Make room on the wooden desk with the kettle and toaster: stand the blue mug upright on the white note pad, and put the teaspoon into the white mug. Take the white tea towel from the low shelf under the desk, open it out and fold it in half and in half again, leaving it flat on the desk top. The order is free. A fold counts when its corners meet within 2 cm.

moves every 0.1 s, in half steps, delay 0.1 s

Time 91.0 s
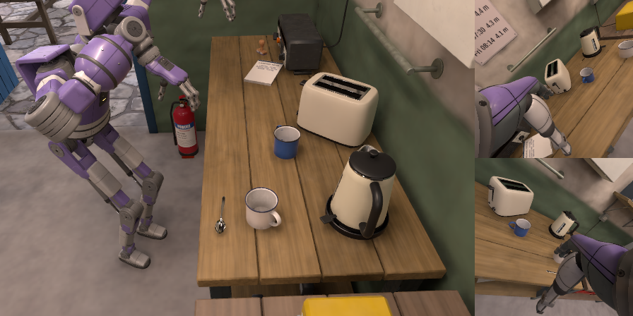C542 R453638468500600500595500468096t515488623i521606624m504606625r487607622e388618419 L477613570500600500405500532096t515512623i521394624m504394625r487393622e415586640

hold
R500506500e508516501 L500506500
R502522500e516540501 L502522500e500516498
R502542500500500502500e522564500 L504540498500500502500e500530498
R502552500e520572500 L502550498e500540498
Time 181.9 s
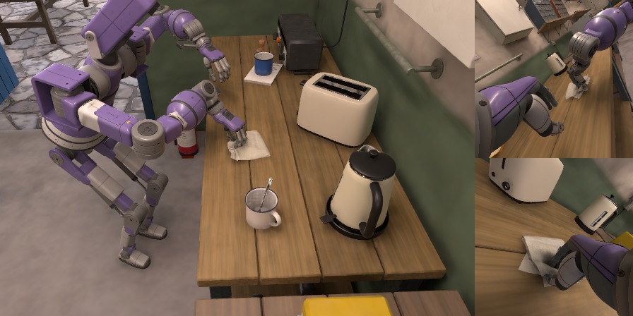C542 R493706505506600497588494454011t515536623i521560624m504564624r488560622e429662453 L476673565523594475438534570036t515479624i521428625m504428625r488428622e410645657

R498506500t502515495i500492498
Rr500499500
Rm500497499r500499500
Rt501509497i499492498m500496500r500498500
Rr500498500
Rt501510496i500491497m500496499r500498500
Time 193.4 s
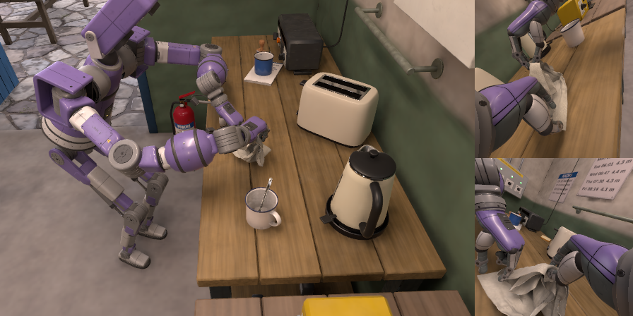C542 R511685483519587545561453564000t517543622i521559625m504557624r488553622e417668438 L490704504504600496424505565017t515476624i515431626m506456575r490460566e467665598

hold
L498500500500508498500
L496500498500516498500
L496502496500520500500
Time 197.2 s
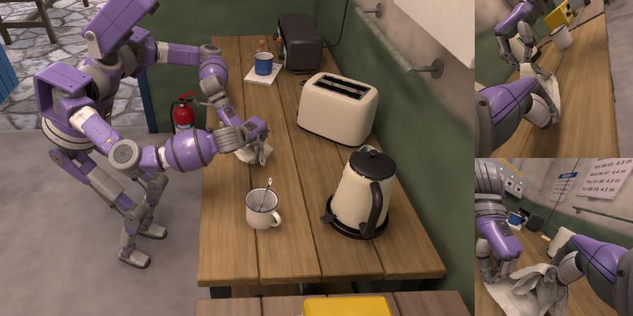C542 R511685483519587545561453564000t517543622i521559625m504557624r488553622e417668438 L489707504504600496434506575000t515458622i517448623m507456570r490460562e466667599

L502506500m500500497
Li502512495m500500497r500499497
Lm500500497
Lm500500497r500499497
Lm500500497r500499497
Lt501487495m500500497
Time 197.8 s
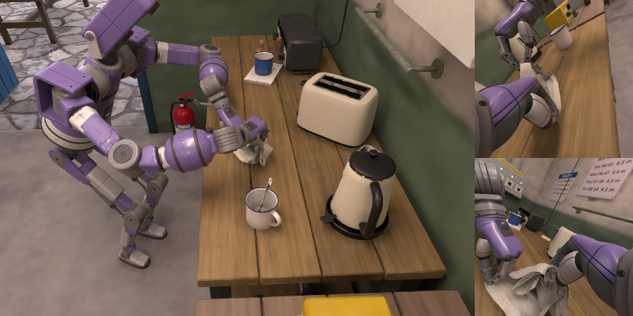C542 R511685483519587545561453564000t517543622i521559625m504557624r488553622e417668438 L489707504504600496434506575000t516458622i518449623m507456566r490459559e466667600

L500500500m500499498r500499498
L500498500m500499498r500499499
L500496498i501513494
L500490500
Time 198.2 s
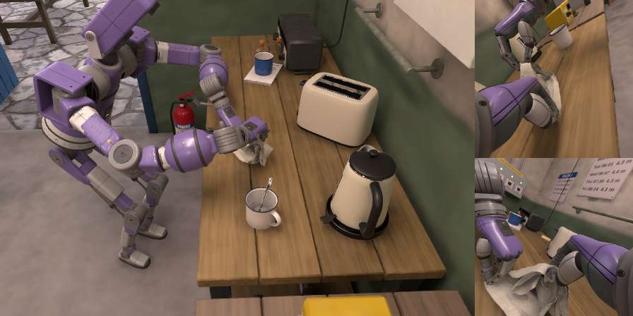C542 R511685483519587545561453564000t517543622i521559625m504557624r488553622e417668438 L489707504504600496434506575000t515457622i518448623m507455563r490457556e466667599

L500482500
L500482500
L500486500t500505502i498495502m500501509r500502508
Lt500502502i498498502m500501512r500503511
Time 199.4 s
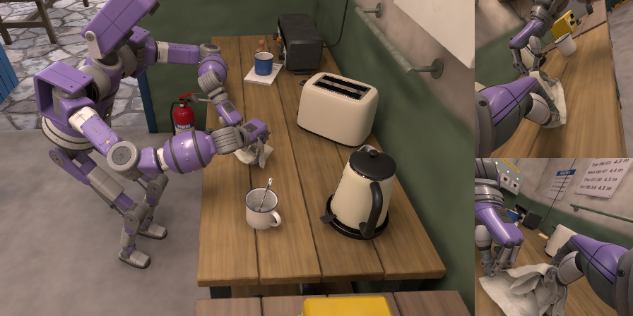C542 R512687482523588543563453562000t517543622i521559625m504557624r488553622e416669437 L490701503511599488435516574000t515458624i517449626m507456572r490460564e466667602

R511520491494518496500 L506488494481500484500t500496498i500504498m500500497
R511520491494518496500 L504492496487500489500t500496498m500500497r500499498
R509520491496518496500 L502494498493500493500t500496498i500502499m500500499r500499500
R509520491496516496500 Lt500498499i500498500m500500502r500500502
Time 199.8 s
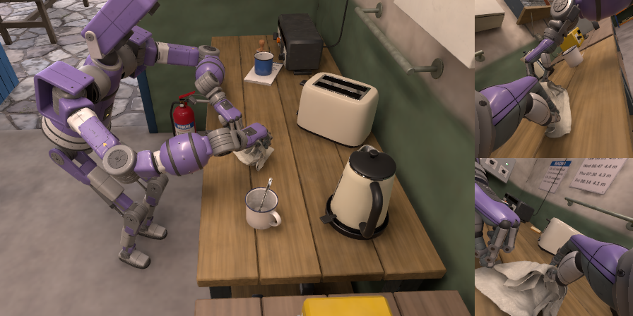C542 R514690480531588536569453555000t517543622i521559625m504557624r488553622e413671435 L492698501521595476437532571000t515461625i517450625m507456568r490459561e464670605

R507516493496512496500 Lt500496499m500500504r500501503
R506510494496510498500 Li500499500m500500504r500501503
R502506498 Li500499500r500500502
Lm500500502r500500502
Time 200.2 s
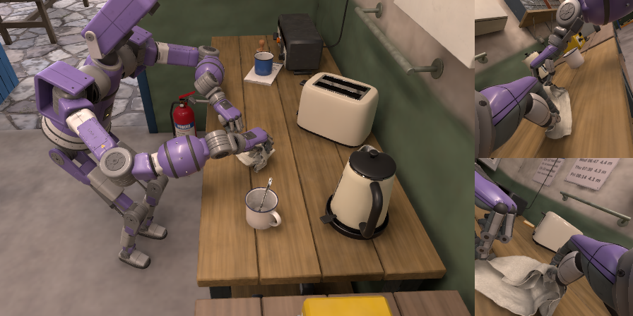C542 R516694478536588530574453549000t517543622i521559625m504557624r488553622e411672433 L492698501523594474438534571000t514461625i517450625m507456572r490460564e463671606

Lt500497499i500498500
hold
hold
hold
hold
Lt501496499
hold
Lt500496499
hold
hold
hold
hold
Lt500497499
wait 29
R502496500 L504502496
R502494502 L507504493498500498500
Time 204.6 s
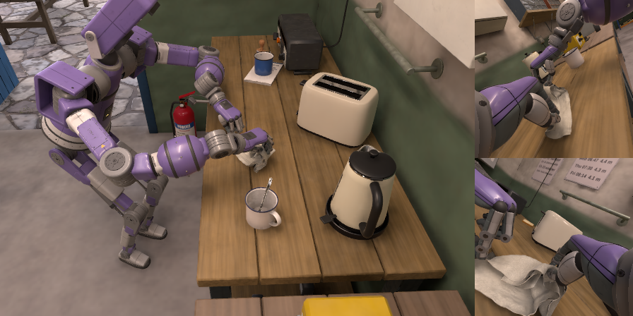C542 R516694478536588530574453549000t517543622i521559625m504557624r488553622e411672433 L492698501522594474438534571000t514461625i517450625m507456573r490460565e463671606

R502488504 L511504489496500496500
R502486506 L515506485494500496500
R502482506 L520506482492500495500
R502484506 L522506480493500493500
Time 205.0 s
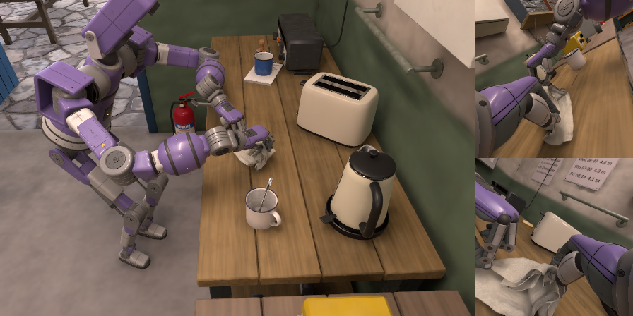C542 R516692479536588530574453549000t517543622i521559625m504557624r488553622e411671433 L495699498525593472439538570000t514461625i517450625m507456573r490460565e463672604

R502486504 L520506480494500494500
R502490502 L520506480494500494500
L520506480493500493500
L518506481e501508488
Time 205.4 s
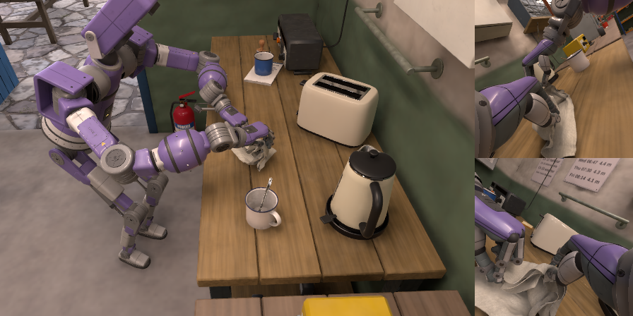C542 R517689480536588530574453549000t517543622i521559625m504557624r488553622e412669434 L499700493529590467441544568000t514461625i517450625m507456573r490460565e463676600

R500500502 L513506487496500496500e501504490
L509502491496500496500t502486496i502510496m500500498r500500498e500502494
Lt502478492i503517492m500500497r500500497
L502500498t503476491i503519491m500500497
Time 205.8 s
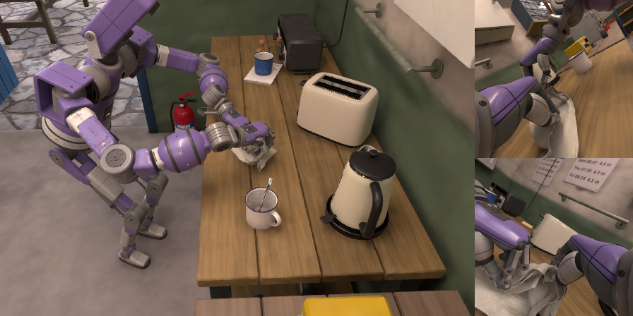C542 R517689480536588530574453549000t517543622i521559625m504557624r488553622e412669434 L502701491531588465442547566000t514460625i518452625m507456572r490460564e463676599

Lm500500497r500500497
Lm500500497r500500497
Lt505478492m500500497
L504500496m500500497r500499497
L511500493i504520491m500500497r500499497
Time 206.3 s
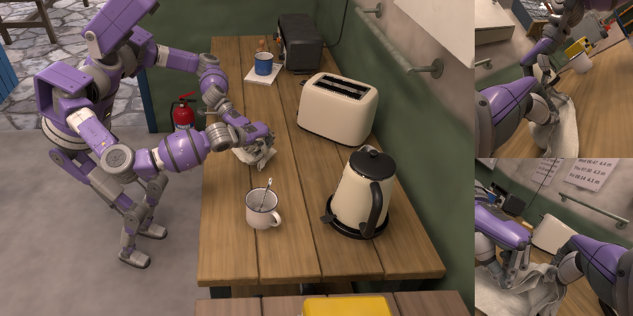C542 R517689480536588530574453549000t517543622i521559625m504557624r488553622e412669434 L502701491531588465442547566000t512458624i517450625m507456568r490460560e464676599

L515500487t505478491m500500497
L517500485t505478491i504521490m500500497r500499498
L517504485m500499498
L515508489m500499498r500499499
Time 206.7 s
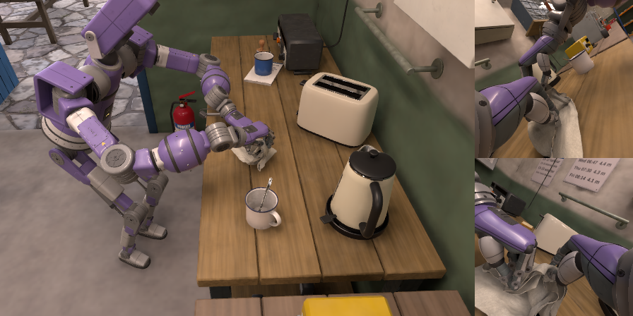C542 R517689480536588530574453549000t517543622i521559625m504557624r488553622e412669434 L505701488531588465442547567000t511457624i517450625m507456564r490458557e464676595

L510512495r500499499
L506516500
L504516502
L502512502
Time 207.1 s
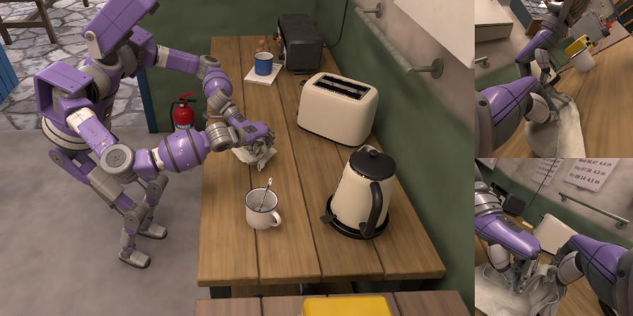C542 R517689480536588530574453549000t517543622i521559625m504557624r488553622e412669434 L507704487531588465442547567000t511457624i517450625m507455562r490457556e464677595

hold
hold
hold
L500502500
L500508500
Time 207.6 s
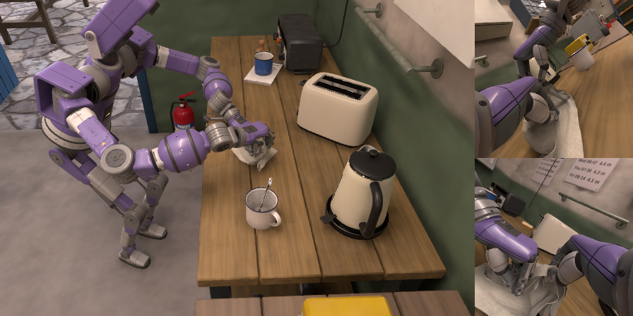C542 R517689480536588530574453549000t517543622i521559625m504557624r488553622e412669434 L507705487531588465442547566000t511457624i517450625m507455562r490457556e464678595

L500514500
L500516500
L502516500
L502516500
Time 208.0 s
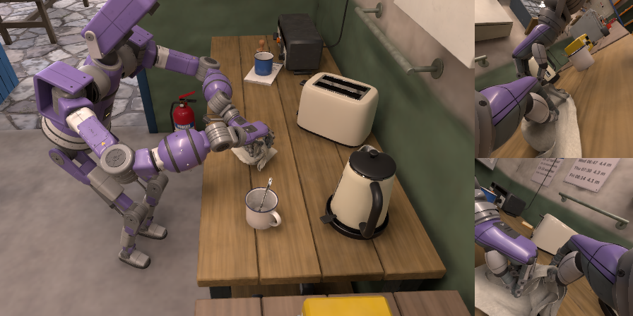C542 R516689480536588530574453549000t517543622i521559625m504557624r488553622e412669434 L507706487532588464442548566000t511455624i517449626m507455562r490457556e463679595

L502516500
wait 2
L502516500
R502500498t500511496i500490497m500496499
R504500496t500509497i500491497
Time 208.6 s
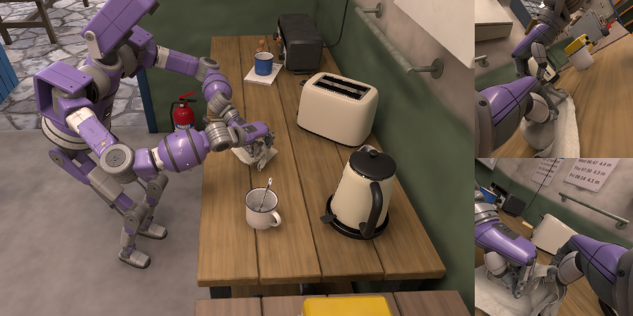C542 R516689480536588530574453549000t517543622i521559625m504557624r488553622e412669434 L507706487532588464442548566000t510454623i517448626m507455562r490457556e463679595

R506498494t500508497i500492497m500497499 L504518500t507482493
R509498493t500507497r500499500
R509498493i499492498
R509498493t500506498
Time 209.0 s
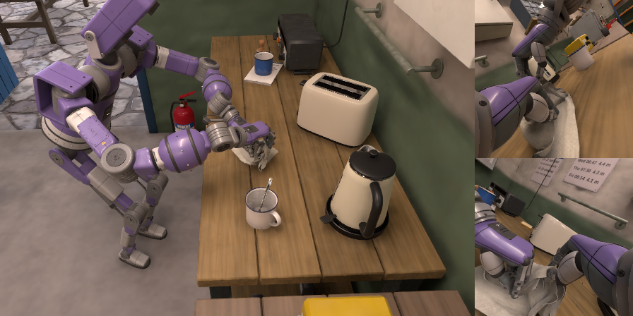C542 R517688479536588530574453549000t517543622i521558625m504557625r488553622e413669434 L507706487532588464443548566000t510453623i517448626m507455562r490457556e463679595

R509496491i499493498
R509496491
R509498491t500507498
R509498491i500494498
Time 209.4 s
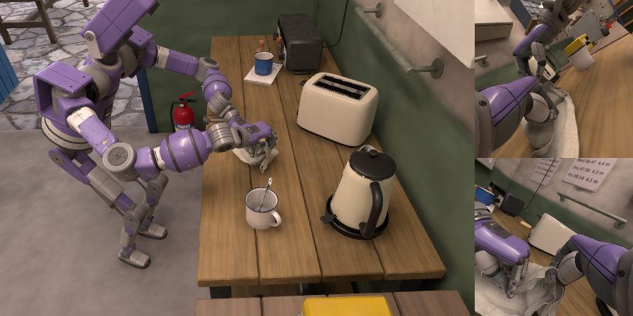C542 R519688478536588530574453549000t516542623i520557625m504557624r488553622e414669435 L507706487532588464443548566000t510453623i517448626m507455562r490457556e463679595

R509496491
R509494493
R511496491
R511496491r500499500 L502518500
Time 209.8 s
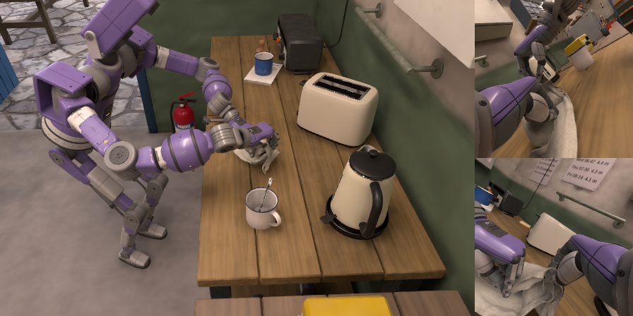C542 R520687476536588530574453549000t516541623i521557625m504556624r488553622e415668436 L507707487532588464443548566000t510452623i517447626m507455562r490457556e463679595

R509496491i500494498
R509496491
R509496493m500498500
R506496494
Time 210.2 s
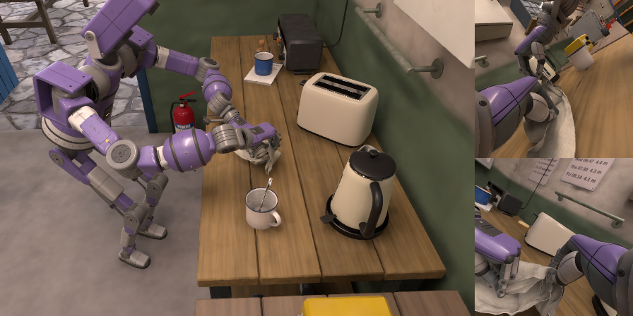C542 R522686474536588530574453549000t516541623i521556625m504556624r488552622e416668437 L507707487532588464443548566000t510452623i517447626m507455562r490457556e463680595

R504496496m500498500
Rt500509497
Rm501498499
R502500498 L500518502
Ri499495498
R502500496m500498499
R504498496 L502518502
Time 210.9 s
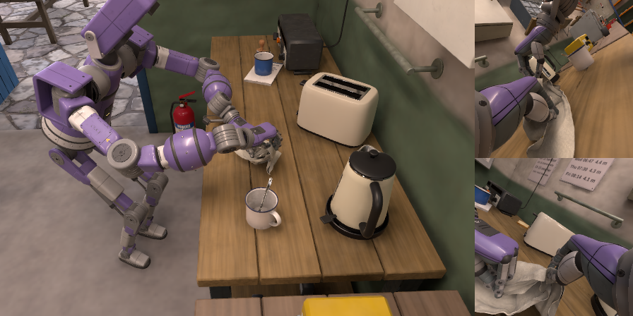C542 R522686474536588530574453549000t516541624i521555625m505555625r488552622e417667437 L507707487532588464443548566000t510452623i517447626m507455562r490457556e463680595

R506496494
R507494493
R509492491
R509492489
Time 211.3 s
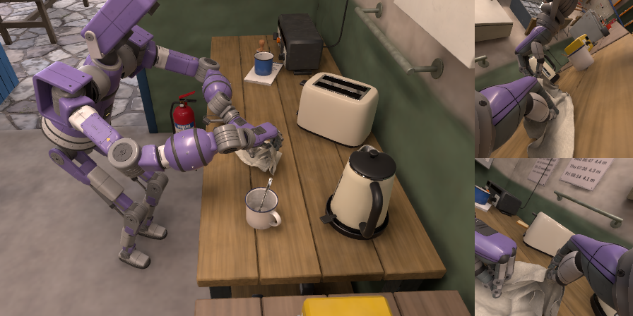C542 R523685473536588530574453549000t516540624i521555625m504555624r488552622e418667438 L507707487532588464443548566000t510451623i517447626m507455562r490457556e463680595

R509492489
R509492491r500499500
R509492491
R507498493
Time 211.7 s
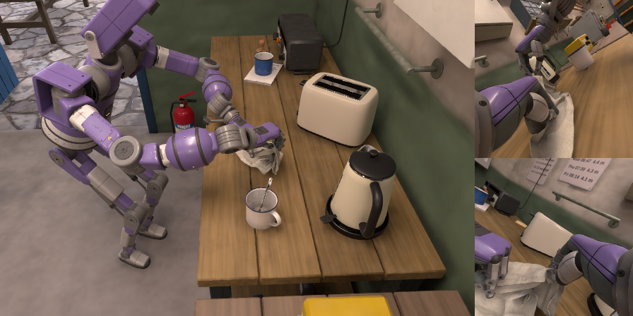C542 R525683471536588530573453549000t516542623i521555625m504554624r488551622e419665439 L507707487532588464443548566000t510451623i517447626m507455562r490457556e463680595

R507498493
R506498494 L502520502
R504498494
L502518502
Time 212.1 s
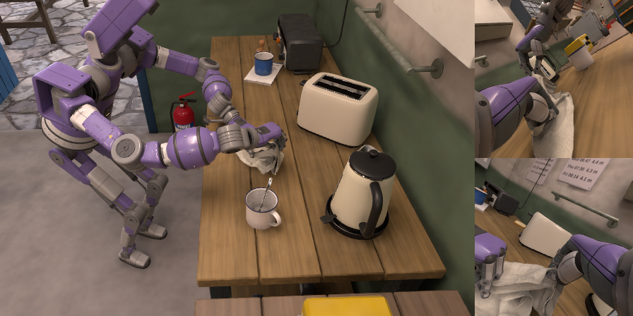C542 R526683469536588530574453549000t516542623i521555625m504554624r488551622e420665440 L507707487532588464443548566000t509451622i517447626m507455562r490457556e463680595

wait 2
R502502500
hold
R504504500
hold
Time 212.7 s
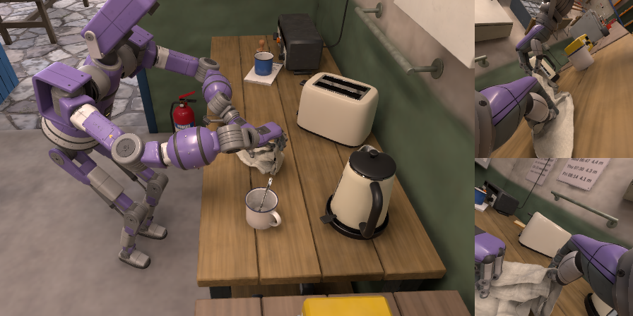C542 R526682469536588530574453549000t515542623i521555625m504554624r488551622e420665440 L507707487532588464443548566000t509451622i517447626m507455562r490457556e463680595

hold
hold
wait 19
R502498500t501510496i500494498m500498499e496492496
R500492500t502516493i500490496m500496498
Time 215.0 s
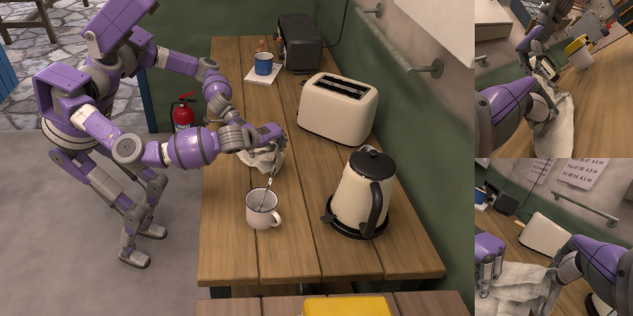C542 R526683469536588530574453549000t515542623i521555625m504554624r488551622e420664440 L507707487532588464443548566000t509451622i517447626m507455562r490457556e463680595

R498486502t502517492
R496484504t502517493
R498482504
R498480502
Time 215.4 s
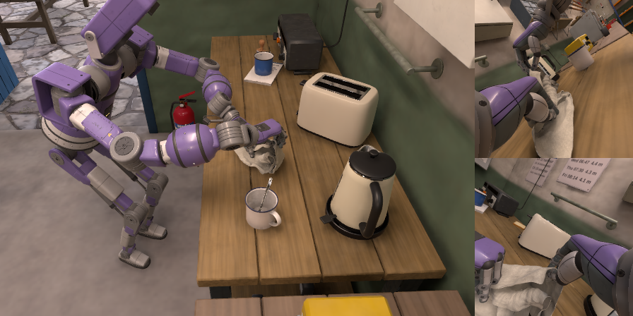C542 R525679470536588530574453549000t516543623i522555625m504553624r488551622e420662439 L507707487532588464443548566000t509451622i517447626m507455562r490457556e463680595

R498480502i499489496
R496482504
R498486504
R500490502m500496499
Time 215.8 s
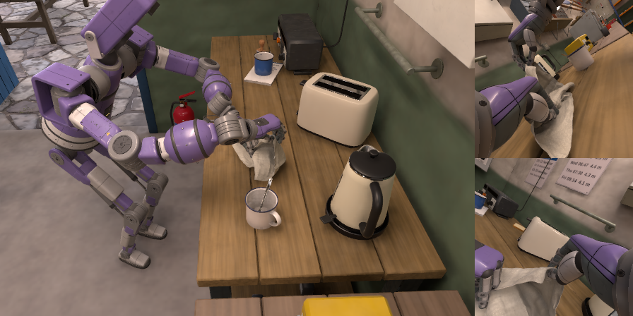C542 R524675471536588530574453549000t516543623i522555625m504553624r488551622e419661438 L507707487532588464443548566000t509451622i517447626m507455562r490457556e463680595

hold
hold
Rt502517493
Rr500499500
hold
Ri498488495
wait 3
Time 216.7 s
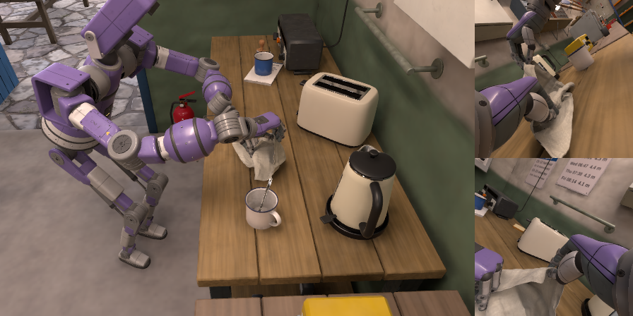C542 R524674471536588530574453549000t515543623i521555625m504553624r488550622e419660438 L507707487532588464443548566000t509451622i517447626m507455562r490457556e463680595

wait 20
R500504500 L500514500
R500506500 L498508500
R500512500 L494498500502498504500
R500516502 L490490501504496506500t508485494
R498518502 L486484505507492509500t507494497i502513494m500500502r500501502
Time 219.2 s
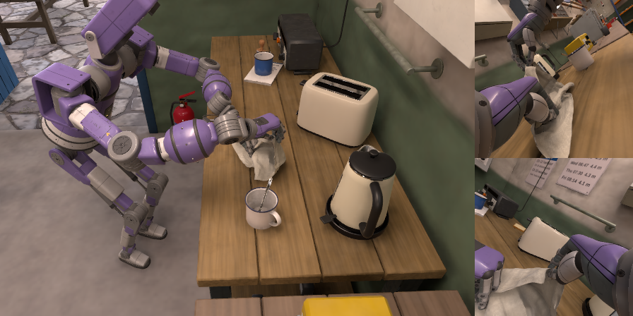C542 R524676471536588530574453549000t515543623i521555625m504553624r488550622e419661438 L506706487531588465441547566000t509453623i517449626m507455562r490457556e463679594

R496516502 L483484513511488513500t506511501i499491501m500501506r500501505
R498512502 L482488521517484519500t506520501i498481500m500503509r500501507
R498508502 L484492527518480524500i498480500m500502508r500500507
R500506500 L484494529520478526500t501516501m500500506r500501505e513468487
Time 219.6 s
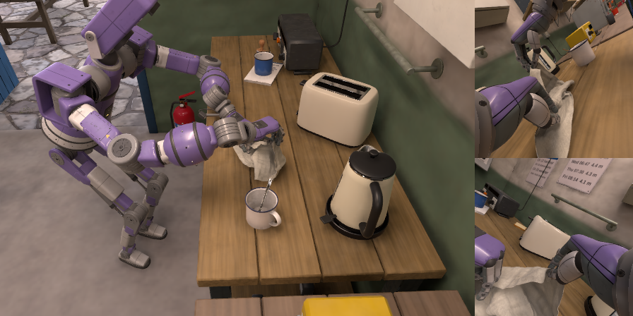C542 R523679472536588530574453549000t515543623i521555625m504553624r488550622e418663437 L502704492522595478429531563009t515470625i516435626m507457571r490458562e465675592

L481494531520480526500t500508500i499494500r500501504
L482494529520480524500
L482496527518482522500
L486498519515486517500
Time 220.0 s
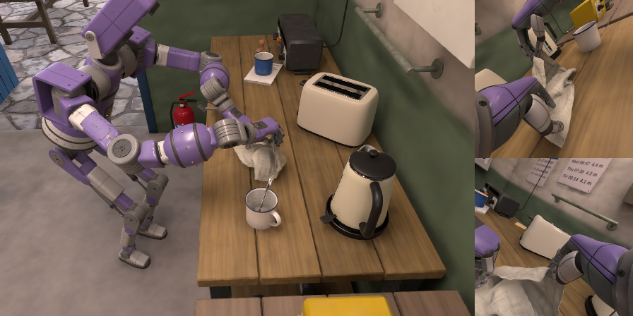C542 R523679471536588530574453549000t515543623i521555625m504553624r488550622e418663437 L498703498509599492418512555020t515477625i515428625m507456574r490459566e467670590

L493498513509490511500
L498500506506494506500
L500500502
L500500500
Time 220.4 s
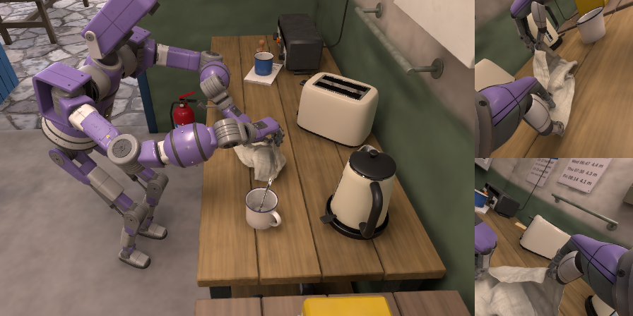C542 R523679471536588530574453549000t515543623i521555625m504553624r488550622e418663437 L496703500502600498414503550020t515478625i515428626m507456574r490459566e468668588

hold
hold
hold
R498498500
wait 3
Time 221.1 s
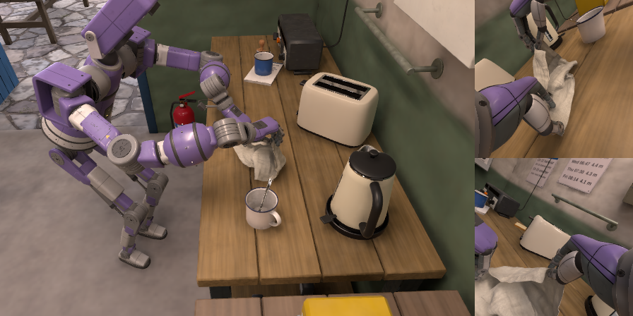C542 R523679471536588530574453549000t515543623i521555625m504553624r488550622e418663437 L496703500502600498414503550020t515478625i515428626m507456574r490459566e468668588

L502500502500494500500
L504500504500486498500
L506502506500476498500
L507502509500468500500
L509502509500464500500
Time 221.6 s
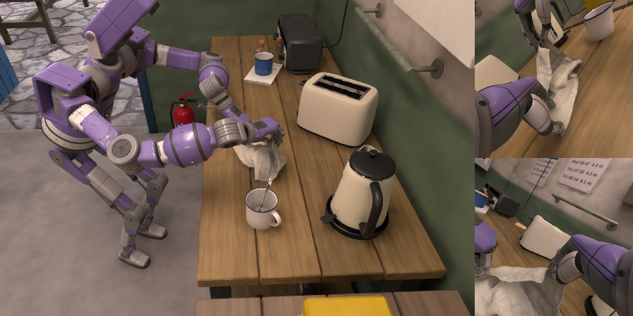C542 R523679471536588530574453549000t515543623i521555625m504553624r488550622e418663437 L497703501503600499409503542020t515478625i515428626m507456574r490459566e468669587

L507500509500464500500
L507502509500466500500e502496480
L507502507500468498500
L506506506500478498500
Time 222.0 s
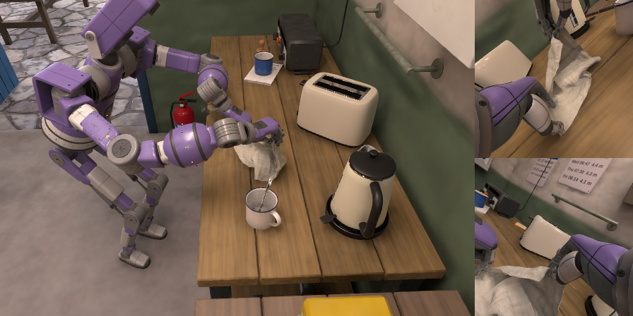C542 R523679471536588530574453549000t515543623i521555625m504553624r488550622e418663437 L499703503503600499402503518020t515478625i515428626m507456574r490459566e468669583

L502510502500488500500
L502512502
L500510500
hold
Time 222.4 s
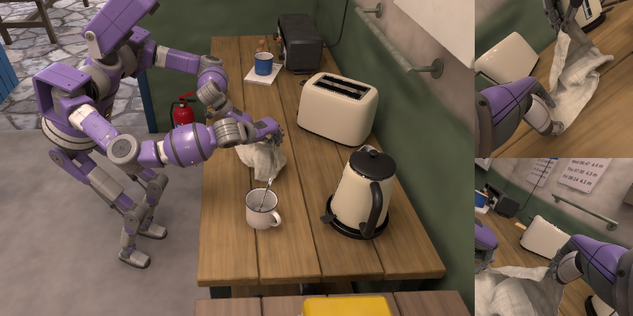C542 R523679471536588530574453549000t515543623i521555625m504553624r488550622e418663437 L500705504504600499400504507020t515478625i515428626m507456574r490459566e468670581

L500502500
hold
hold
L502504500
L504510502
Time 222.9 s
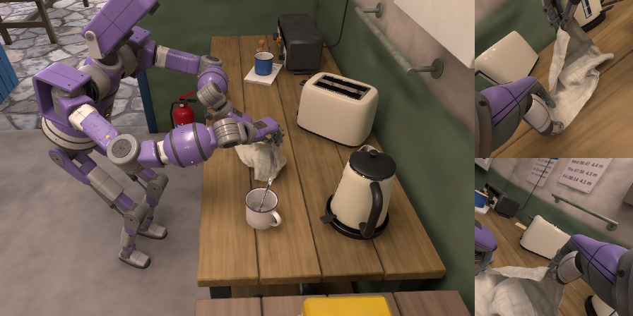C542 R523679471536588530574453549000t515543623i521555625m504553624r488550622e418663437 L500706504504600500400504507020t515478625i515428626m507456574r490459566e468670581

L506512504
L504512504
hold
Lt499498500
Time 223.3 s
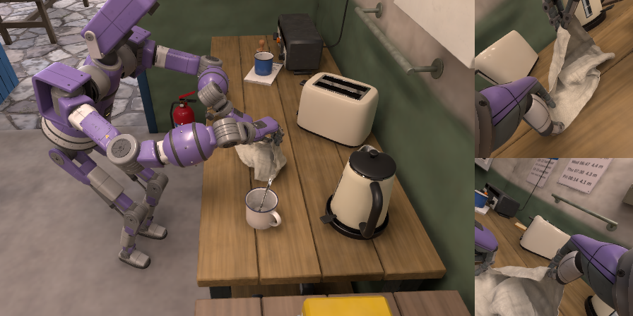C542 R523679471536588530574453549000t515543623i521555625m504553624r488550622e418663437 L500706504503600499400503507022t516479625i515428626m507456574r490459566e468671581

L502510502t498498500
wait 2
L502510502502498500500t498497500
L502510502502498504500
L502508502502500504500
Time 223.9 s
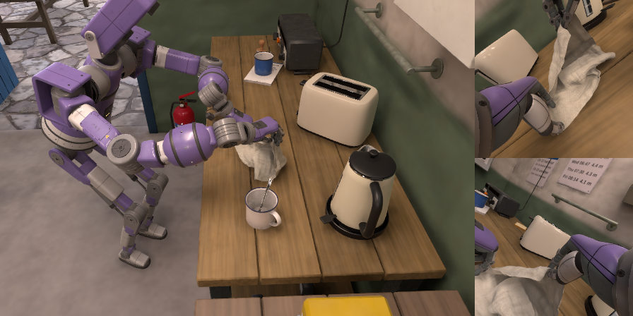C542 R523679471536588530574453549000t515543623i521555625m504553624r488550622e418663437 L500706504502600500400502506021t516478625i515428626m507456574r490459566e468671581

Lt498497499
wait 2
Lt499499500
Lt499500500
L502508500500500502500
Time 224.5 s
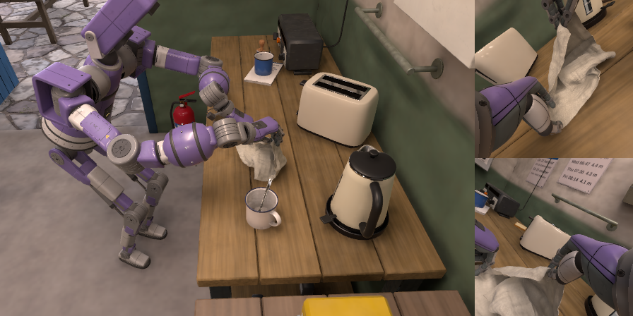C542 R523679471536588530574453549000t515543623i521555625m504553624r488550622e418663437 L500706504501600500400501507018t514476624i515429625m507456574r490459566e468670581

L502508500500500506500t500501500
L502508500502500506500
Lt500501501
Lt501501500
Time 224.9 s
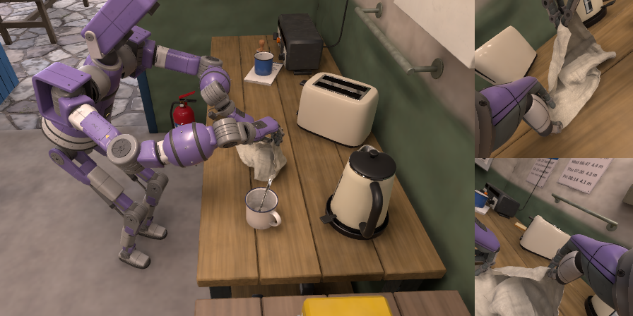C542 R523679471536588530574453549000t515543623i521555625m504553624r488550622e418663437 L501706504499600500400499507019t514477624i515430625m507456574r490459566e468670580

Lt501501500i500498500
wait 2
Li500498501
L500510502t501500501
L500510502500500500500t501497500i500501500
L498512502t501491499i501507499m500500498r500500498
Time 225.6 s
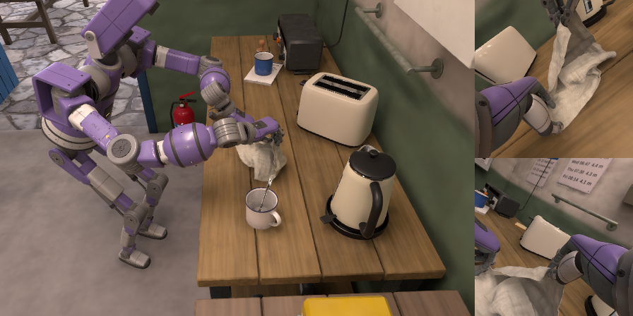C542 R523679471536588530574453549000t515543623i521555625m504553624r488550622e418663437 L501706504499600500400499507019t515478624i515430625m507456574r490459566e468670580

L498512500500500500500t502483496i502515496m500500497r500500497
Lt502478494i503520494m500500497
Lt502482495i502516495m500500497r500500497
L502506502500500498500t501489497m500500497r500500497
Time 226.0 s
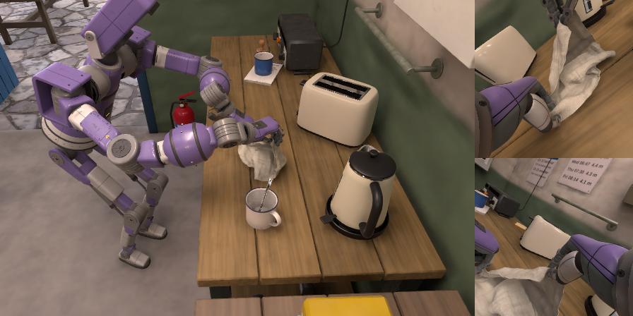C542 R523679471536588530574453549000t515543623i521555625m504553624r488550622e418663437 L501707504499600500400499507000t516461620i518445621m507456571r490459563e468671581

L500506502i501507498m500500497
Lt501491497i501508497m500500497r500500497
L500510500502500498500t500490497i501509497m500500497
Li501510497m500500497r500499497
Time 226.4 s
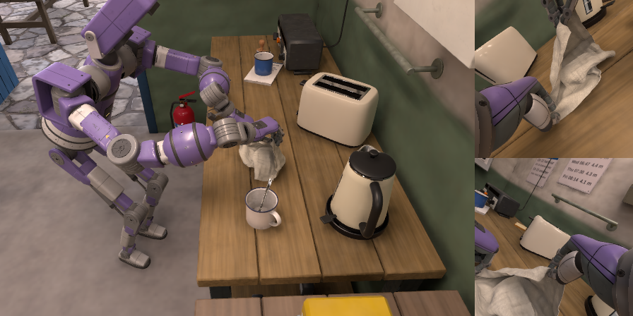C542 R523679471536588530574453549000t515543623i521555625m504553624r488550622e418663437 L501707504501600499400501507000t516460621i517445622m507456567r490459559e467671581

Lt501489497i502511497m500500497r500499497
Lt501489496i502512496
Lt501488496i502512496m500499498r500499498
L500512502t501487495i502513495
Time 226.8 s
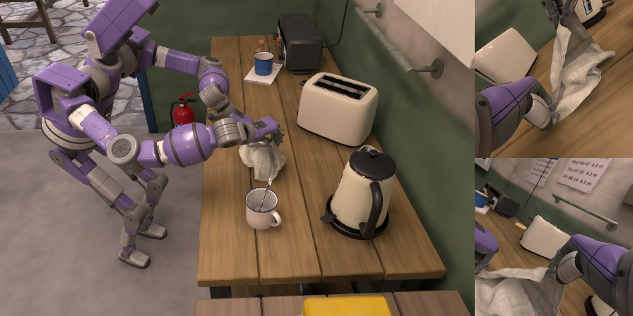C542 R523679471536588530574453549000t515543623i521555625m504553624r488550622e418663437 L501707504501600500400501507000t516460622i518446623m507455563r490458556e467671581

Lr500499499
Lt501486495
Lr500499500
R500500502 L500508500
L500504500i501514494
R498498504 L500498500
R496496504 L500492502500500500500
